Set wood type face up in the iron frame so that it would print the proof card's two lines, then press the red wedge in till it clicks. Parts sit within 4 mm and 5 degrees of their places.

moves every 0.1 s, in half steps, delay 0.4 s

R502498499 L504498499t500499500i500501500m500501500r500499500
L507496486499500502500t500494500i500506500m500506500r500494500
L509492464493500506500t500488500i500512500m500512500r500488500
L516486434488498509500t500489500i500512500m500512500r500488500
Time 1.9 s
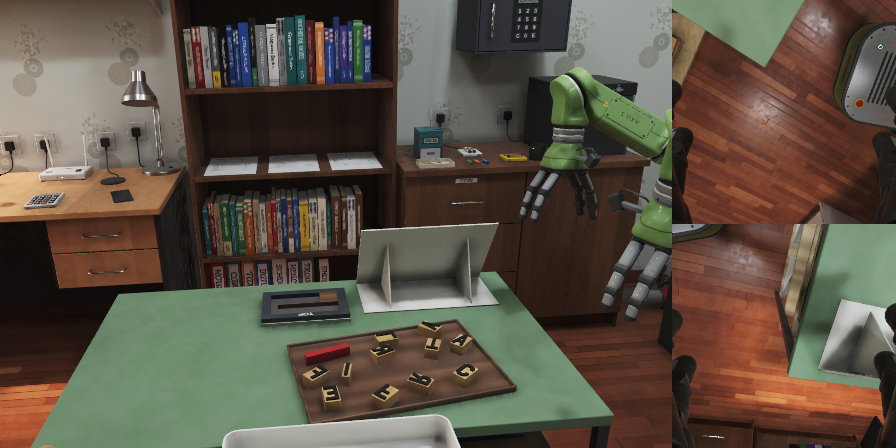C521 R615607539495599489406491467126t518426647i518574647m482574647r482426647e687575530 L615607447493599507581502559126t518574647i518426647m482426647r482574647e691572441

L521482408483496513500t500491500i500511500m500511500r500489500
L526480392479496514500t500494500i500511500m500511500r500489500
L528478385477496514500t500495500i500511500m500511500r500489500
L527478381477496516500t500495500i500511500m500511500r500489500
L527478381477496516500t500493500i500511500m500511500r500489500
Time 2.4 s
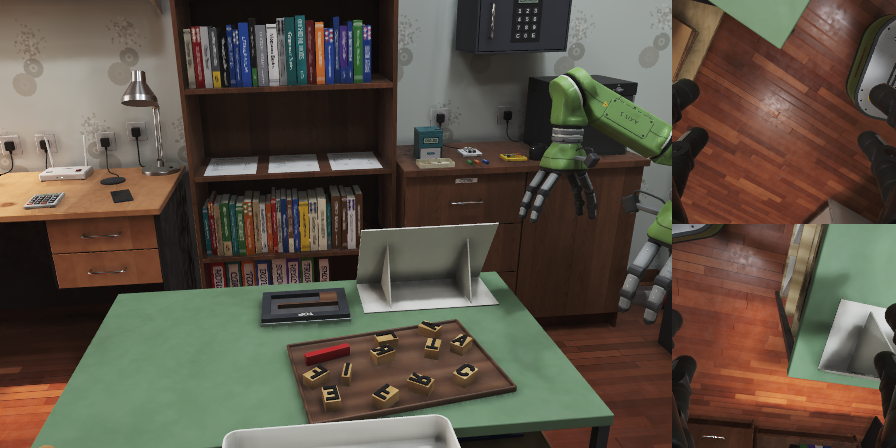C521 R615607539495599488406492467126t518426647i518574647m482574647r482426647e687574530 L617605434486599499579511560105t518561647i518440647m482440647r482560647e696574437

L527478383477496514500t500492500i500511500m500511500r500489500
L525478384477496514500t500491500i500512500m500512500r500488500e527514478
L525478382477496516500t500491500i500512500m500512500r500488500e529514478
L527478381478494518500t500491500i500512500m500512500r500488500
L528478385477494516500t500492500i500512500m500512500r500488500
